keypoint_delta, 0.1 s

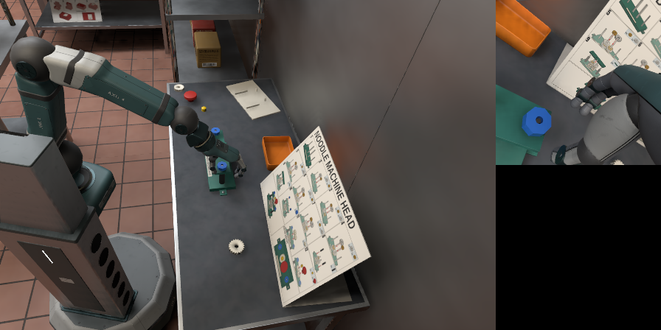R -15 769 677, 0 100 1, 100 0 -6, 55, tips 15 11 125, 24 81 126, 6 81 125. Base. Camera 883, 5 73 68, 100 -7 0

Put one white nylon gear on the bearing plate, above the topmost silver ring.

R512512445494500506502501490t500500500i500502500m500502500 B500500500
